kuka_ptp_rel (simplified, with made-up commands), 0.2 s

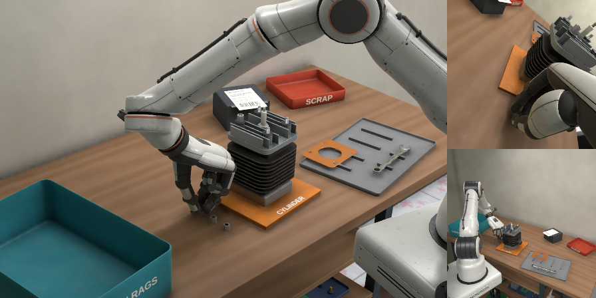R joints -50 43 87 -55 93 116, 495 341 31, 0 0 -100, 15 -99 0, 0, tips 21 56 176, 34 79 178, 9 77 178, -15 61 80, -31 59 72. Torso joints 508. Base. Camera -661 964 904, 75 -44 -49, -49 -87 2

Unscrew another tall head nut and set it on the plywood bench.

PTP_REL {A1 0.01, A2 0.53, A3 0.13, A4 0.24, A5 -0.77, A6 0.62}
GRIP(0.0)
